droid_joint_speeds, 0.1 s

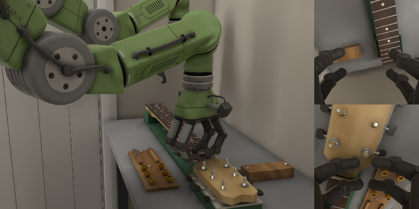R joints -29 -22 54 70 135 127 -38, 400 -21 925, 0 0 -100, -93 -37 -1, 15, tips 18 -16 130, 18 15 130, -18 10 129, -18 -13 130. L joints 28 2 49 63 119 149 76, 482 412 1014, 0 0 -100, -97 26 0, 66, tips 19 41 146, 18 -41 146, -18 -41 146, -18 41 146. Torso joints 840. Base. Camera 159 -706 1222, 22 94 -24, 97 -23 0

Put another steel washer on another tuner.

[-0.51, 0.50, -0.29, -0.01, -0.25, 0.36, 2.10, 0.89, 0.000, 0.000, 0.000, 0.000, 0.000, 0.000, 0.000, 0.021, 0.005, 0.000, -0.012, -0.002, 0.00, 0.02, -0.02, -0.01, 0.01, -0.01, 0.01, 0.47, 0.000, 0.000, 0.000, 0.000, 0.000, 0.000, 0.000, 0.000, 0.000, 0.000, 0.000, 0.000, 0.000, 0.000, 0.000, 0.00]
